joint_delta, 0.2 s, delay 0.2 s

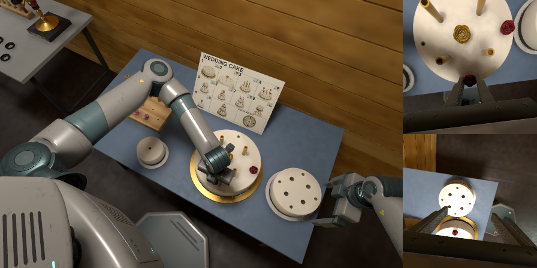R joints 108 54 -123 100 -75 67 -66, 592 -346 296, -4 14 -99, -97 -26 0, 128. L joints 78 14 -107 114 70 -77 119, 436 -10 151, 0 1 -100, 26 -97 0, 34. Torso joints 781. Base. Camera 231 -172 1116, 30 33 -90, 69 -72 -3

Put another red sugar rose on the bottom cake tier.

L478499488482476511493496 B500500500
